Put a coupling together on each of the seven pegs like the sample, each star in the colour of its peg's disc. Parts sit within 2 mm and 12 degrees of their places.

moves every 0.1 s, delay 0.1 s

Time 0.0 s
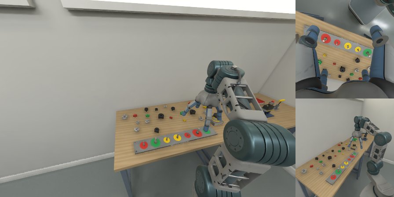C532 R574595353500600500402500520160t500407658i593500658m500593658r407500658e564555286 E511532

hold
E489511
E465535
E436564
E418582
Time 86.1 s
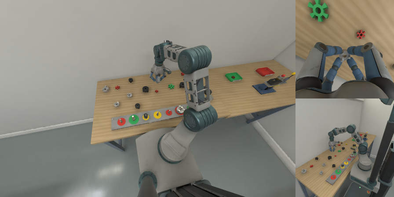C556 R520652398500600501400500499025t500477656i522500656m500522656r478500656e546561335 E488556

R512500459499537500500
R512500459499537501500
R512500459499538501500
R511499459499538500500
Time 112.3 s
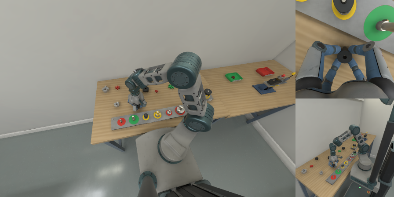C556 R479664344500600500401500517033t500473656i527500656m500525656r475500657e530557316 E488556

R514480494500505500500
R526470488500508500500
R538464482500512500500
R551472475500516500500
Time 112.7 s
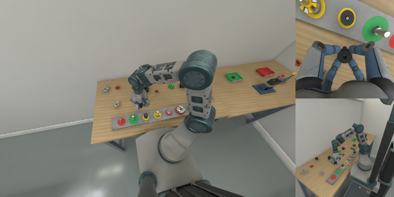C556 R487654340500600500403500526033t500473656i527500656m500525656r475500657e539553311 E488556

R558485472500518500500
R554495474499517499500
R546500478499514499500e533496468
R532504485499510499500e520499476
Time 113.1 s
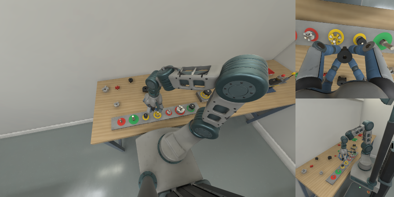C556 R509648330499600501412499548033t500473656i527500656m500525656r475500657e559547296 E488556

R520506490499506499500
R508505496
R502502500
R501500500500500500500
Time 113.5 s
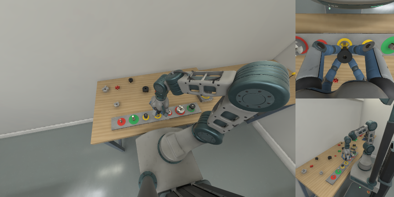C556 R517650326500600500416500555033t500473656i527500656m500525656r475500657e566546289 E488556

R500500500
hold
R500501500
R500506500
R500512500
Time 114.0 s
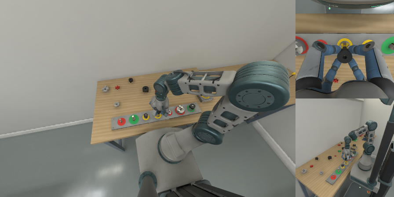C556 R517650326500600500416500555033t500473656i527500656m500525656r475500657e565546289 E488556

R500512500
R500509500
R500507500
R500507500
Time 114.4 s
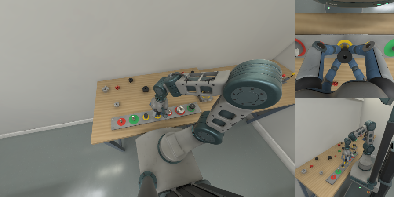C556 R517655326500600500416500555033t500473656i527500656m500525656r475500657e563547291 E488556

R500508500
R500508500
R500505500
hold
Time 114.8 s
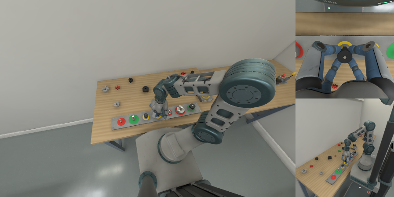C556 R517658326500600500416500555033t500473656i527500656m500525656r475500657e561547293 E488556

hold
Rt500507497i486501494m500487494r514501494
Rt500502499i495500498m500496498r505500498
R500499500t500499500i501500500m500501500r499500500
Rt500497500i503500500m500503500r497500500
R500499500t500496500i504500500m500504500r496500500
R500497500
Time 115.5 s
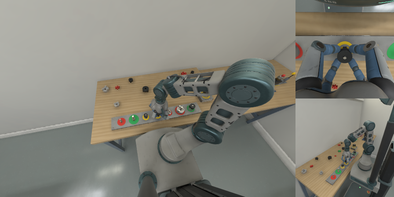C556 R517658326500600500416500555038t500471656i529500657m500528656r472500657e561547293 E488556

R500490500i503500500m500504500r495500500
R499484501500499500500t500494501i507500501m500508501r491500501
R494481503500497500500t500490502i511500501m500512501r488500501
R488482506500494500500t500490501
